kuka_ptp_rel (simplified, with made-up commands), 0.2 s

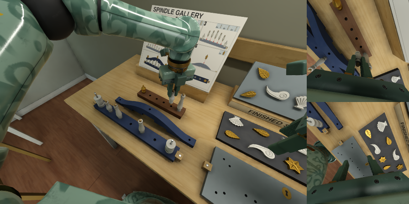R joints 122 64 -82 138 158 -125 71, 350 -244 208, 1 0 -100, 75 -66 1, 56. L joints 125 9 -112 86 139 -89 122, 521 10 129, 0 0 -100, 45 -90 0, 15. Torso joints 221. Base. Head 13 50. Camera 194 17 450, 63 14 -76, 22 -98 0

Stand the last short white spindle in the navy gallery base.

L: PTP_REL {A1 3.73, A2 4.04, A3 1.45, A4 10.72, A5 0.41, A6 0.65, A7 1.54}
L: GRIP(0.0)
